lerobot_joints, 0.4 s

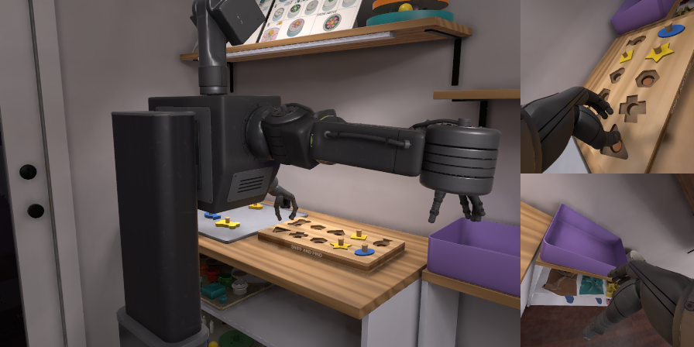R joints 113 97 -116 135 51 -77 74, 401 -399 218, 0 1 -100, 85 -52 0, 81, tips 13 -10 103, 18 89 104, 3 90 105, -11 90 102, -24 88 86. L joints 57 58 -81 118 40 -53 47, 479 163 90, 1 -1 -100, -91 42 -1, 29, tips 13 -19 104, 20 -60 105, 6 -60 105, -8 -34 55, -18 -33 50. Torso joints 816. Base. Camera -526 -718 480, 70 69 -18, 70 -71 -1
{"right_j1.pos": 113.0, "right_j2.pos": 97.3, "right_j3.pos": -116.1, "right_j4.pos": 134.9, "right_j5.pos": 50.5, "right_j6.pos": -77.3, "right_j7.pos": 73.9, "right_grip.pos": 100, "right_thumb_x.pos": 12.6, "right_thumb_y.pos": -10.4, "right_thumb_z.pos": 103.3, "right_index_x.pos": 17.7, "right_index_y.pos": 89.0, "right_index_z.pos": 104.3, "right_middle_x.pos": 3.3, "right_middle_y.pos": 89.6, "right_middle_z.pos": 105.3, "right_ring_x.pos": -10.5, "right_ring_y.pos": 89.9, "right_ring_z.pos": 102.2, "right_little_x.pos": -23.7, "right_little_y.pos": 87.8, "right_little_z.pos": 85.8, "left_j1.pos": 57.5, "left_j2.pos": 57.7, "left_j3.pos": -80.8, "left_j4.pos": 118.4, "left_j5.pos": 39.6, "left_j6.pos": -53.1, "left_j7.pos": 46.7, "left_grip.pos": 36, "left_thumb_x.pos": 12.6, "left_thumb_y.pos": -18.8, "left_thumb_z.pos": 104.1, "left_index_x.pos": 19.8, "left_index_y.pos": -60.1, "left_index_z.pos": 105.5, "left_middle_x.pos": 5.7, "left_middle_y.pos": -60.5, "left_middle_z.pos": 105.1, "left_ring_x.pos": -8.0, "left_ring_y.pos": -34.0, "left_ring_z.pos": 55.2, "left_little_x.pos": -17.7, "left_little_y.pos": -33.1, "left_little_z.pos": 49.8, "t1.pos": 816.3, "forward.pos": 0.0, "left.pos": 0.0, "turn_left.pos": 0.0}

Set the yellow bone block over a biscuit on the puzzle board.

{"right_j1.pos": 112.9, "right_j2.pos": 97.2, "right_j3.pos": -116.3, "right_j4.pos": 134.8, "right_j5.pos": 50.4, "right_j6.pos": -77.3, "right_j7.pos": 74.1, "right_grip.pos": 100, "right_thumb_x.pos": 12.5, "right_thumb_y.pos": -10.3, "right_thumb_z.pos": 103.3, "right_index_x.pos": 17.8, "right_index_y.pos": 89.0, "right_index_z.pos": 104.3, "right_middle_x.pos": 3.3, "right_middle_y.pos": 89.6, "right_middle_z.pos": 105.3, "right_ring_x.pos": -10.6, "right_ring_y.pos": 89.9, "right_ring_z.pos": 102.2, "right_little_x.pos": -23.7, "right_little_y.pos": 87.8, "right_little_z.pos": 85.8, "left_j1.pos": 50.2, "left_j2.pos": 75.5, "left_j3.pos": -75.4, "left_j4.pos": 120.1, "left_j5.pos": 32.7, "left_j6.pos": -57.7, "left_j7.pos": 72.0, "left_grip.pos": 36, "left_thumb_x.pos": 12.7, "left_thumb_y.pos": -18.6, "left_thumb_z.pos": 104.2, "left_index_x.pos": 19.6, "left_index_y.pos": -60.5, "left_index_z.pos": 105.4, "left_middle_x.pos": 5.7, "left_middle_y.pos": -60.5, "left_middle_z.pos": 105.1, "left_ring_x.pos": -8.0, "left_ring_y.pos": -34.1, "left_ring_z.pos": 55.3, "left_little_x.pos": -17.4, "left_little_y.pos": -33.4, "left_little_z.pos": 49.0, "t1.pos": 816.8, "forward.pos": 0.1, "left.pos": -0.1, "turn_left.pos": 0.0}
